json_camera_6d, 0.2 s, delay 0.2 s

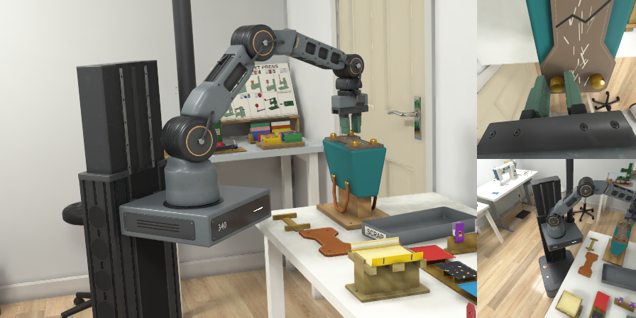R 336 -89 2036, 7 98 18, -94 13 -31, 24. Base. Camera 543, -6 -98 -18
{"arm": {"position": [0.336, -0.089, 2.036], "rotation": [0.330, 0.145, -0.933, -0.941, 0.128, -0.313], "gripper": 0.024}, "base": [0.000, 0.000, 0.000]}

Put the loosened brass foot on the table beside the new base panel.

{"arm": {"position": [0.335, -0.087, 2.036], "rotation": [-0.520, 0.185, -0.834, -0.851, -0.033, 0.524], "gripper": 0.024}, "base": [0.000, 0.000, 0.000]}
